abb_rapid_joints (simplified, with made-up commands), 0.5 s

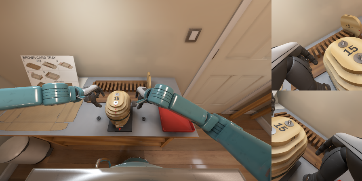R joints 45 22 -58 125 20 -92 68, 419 -10 195, 1 25 -97, 99 13 4, 38, tips 15 10 124, 15 83 125, 7 44 74. L joints 92 67 -107 134 39 -54 91, 423 192 205, 1 -30 -96, -100 0 -1, 38, tips 15 -10 124, 15 -83 126, 6 -43 74. Torso joints 368. Base. Head 0 49. Camera 127 0 622, 66 0 -75, 0 -100 0
T_ROB_R: MoveAbsJ [45.0,22.0,-58.3,124.7,20.3,-91.6,67.8], v10, fine, tool0;
T_ROB_R: g_MoveTo 38.2;
T_ROB_R: Set_thumb [14.9,10.2,124.3];
T_ROB_R: Set_index [15.0,83.1,125.4];
T_ROB_R: Set_middle [6.6,43.7,74.0];
T_ROB_L: MoveAbsJ [92.4,66.7,-106.5,134.1,39.0,-53.6,91.0], v10, fine, tool0;
T_ROB_L: g_MoveTo 38.4;
T_ROB_L: Set_thumb [14.8,-10.0,124.2];
T_ROB_L: Set_index [14.9,-83.4,125.6];
T_ROB_L: Set_middle [6.4,-43.4,74.2];
Set_torso [367.9];
Set_base [0.0,0.0,0.0];
Set_head [0.0,48.7];

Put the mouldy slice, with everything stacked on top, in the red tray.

T_ROB_R: MoveAbsJ [44.9,14.1,-59.0,122.1,13.9,-99.2,76.5], v80, fine, tool0;
T_ROB_R: g_MoveTo 37.7;
T_ROB_R: Set_thumb [15.0,10.3,124.3];
T_ROB_R: Set_index [14.7,83.0,125.4];
T_ROB_R: Set_middle [6.6,43.7,74.2];
T_ROB_L: g_MoveTo 38.6;
T_ROB_L: Set_thumb [15.0,-9.8,124.2];
T_ROB_L: Set_index [14.9,-83.6,125.6];
T_ROB_L: Set_middle [6.4,-43.9,73.4];
Set_base [0.1,0.0,0.0];
